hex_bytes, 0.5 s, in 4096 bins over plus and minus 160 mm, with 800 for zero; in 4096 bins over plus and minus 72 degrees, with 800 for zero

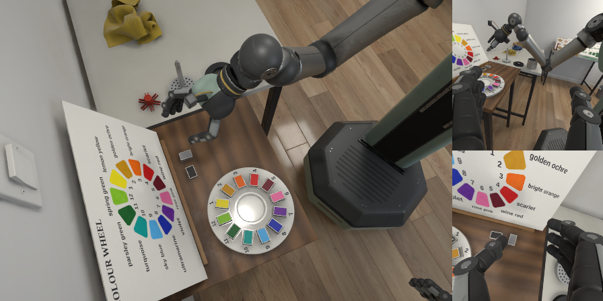R -95 588 299, -66 73 -19, -56 -32 77, 59, tips 0 -39 145, 23 37 146, 0 38 146, -23 37 147. L 384 522 10, -54 7 84, 83 -10 54, 126, tips 0 76 145, 23 -74 147, 0 -74 147, -23 -74 147. Camera 748, 0 93 37, 100 0 0

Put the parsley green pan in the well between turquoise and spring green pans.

7C887481282780D7D0864800800800800800800800800800800800800800800801800800800000800800800800800800800800800800800800
